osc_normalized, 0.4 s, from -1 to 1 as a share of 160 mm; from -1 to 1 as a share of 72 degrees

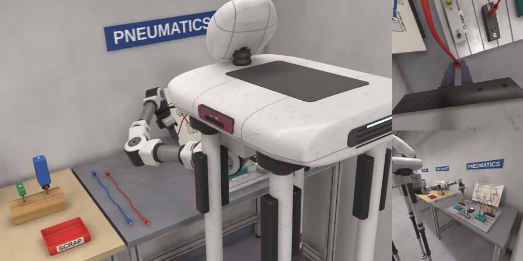R 831 -120 131, -3 -34 -94, -99 10 -1, 14. Base. Camera -717 676 892, 79 -47 -39, -53 -85 -6

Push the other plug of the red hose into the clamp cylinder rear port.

[-0.122, -0.384, -0.091, -0.268, 0.014, 0.053, 0.99, 0.000, 0.000, 0.000]
